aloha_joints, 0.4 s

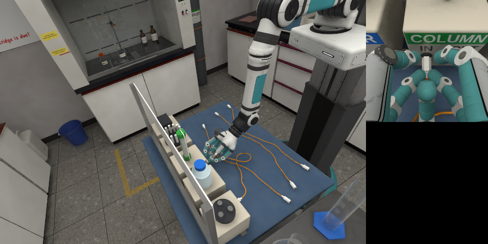R joints -19 75 97 5 -47 143, 682 196 60, 79 20 -57, -30 -69 -66, 24, tips 0 -28 146, 27 -9 147, 4 9 147, 12 -17 93, -11 -1 147. Torso joints 928. Base. Camera 799 718 775, -4 -75 -66, -96 20 -18
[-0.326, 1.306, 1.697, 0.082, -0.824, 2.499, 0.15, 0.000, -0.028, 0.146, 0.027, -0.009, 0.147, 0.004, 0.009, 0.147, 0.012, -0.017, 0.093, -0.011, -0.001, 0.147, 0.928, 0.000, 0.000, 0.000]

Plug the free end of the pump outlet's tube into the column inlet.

[-0.325, 1.309, 1.669, 0.083, -0.807, 2.497, 0.05, 0.000, -0.028, 0.146, 0.027, -0.009, 0.147, 0.001, 0.004, 0.144, 0.012, -0.017, 0.093, -0.004, 0.001, 0.144, 0.928, 0.000, 0.000, 0.000]
